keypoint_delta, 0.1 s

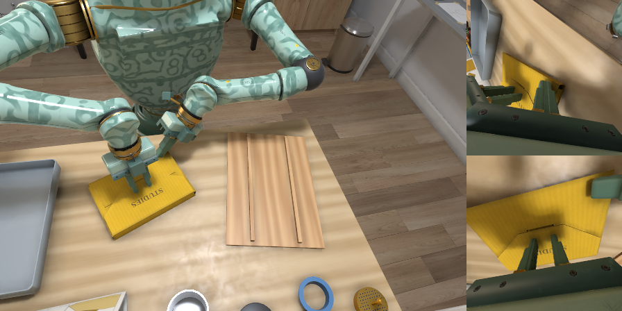R -167 663 364, 13 98 -17, 81 0 58, 26. L -133 666 470, -55 74 -39, 60 67 43, 0. Base. Camera 1479, 9 81 58, 99 -11 0

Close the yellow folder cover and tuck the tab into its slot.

R499505500500501501500501501 L499503498502501502502502501 B500500500
